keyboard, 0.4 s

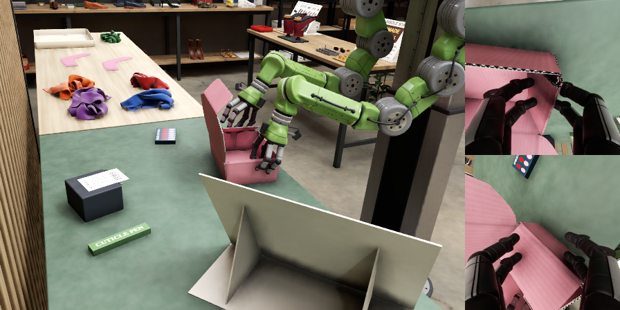R 25 541 1364, -52 82 -24, 54 53 65, 72, tips 18 -44 147, 18 44 147, -18 45 148, -18 -45 146. L 110 583 1141, -32 94 -10, 33 1 -95, 27, tips 18 22 145, 18 -21 145, -18 -16 144, -18 19 144. Base. Camera 637, 2 43 90, 100 -4 0

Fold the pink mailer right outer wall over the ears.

R> d6 r1 s12 i7 q13 j3 ring 0 1 1 L> x15
